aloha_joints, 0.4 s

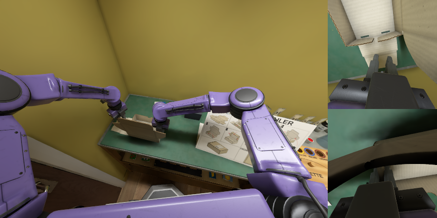R joints 97 16 62 94 -63 -75 -65, 464 -19 892, 0 0 -100, 33 94 0, 13. L joints 128 16 19 92 -21 -55 -90, 536 220 947, -3 1 -100, -75 66 3, 20. Torso joints 805. Base. Head -5 50. Camera 127 -7 1517, 64 -6 -77, -9 -100 0
[2.240, 0.285, 0.335, 1.601, -0.373, -0.964, -1.565, 0.22, 1.700, 0.286, 1.088, 1.641, -1.101, -1.316, -1.134, 0.14, 0.805, 0.000, 0.000, 0.000, -0.087, 0.873]

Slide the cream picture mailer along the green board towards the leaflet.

[2.244, 0.310, 0.347, 1.624, -0.413, -0.956, -1.641, 0.22, 1.698, 0.286, 1.087, 1.640, -1.101, -1.315, -1.136, 0.09, 0.805, 0.000, 0.000, 0.000, -0.087, 0.873]
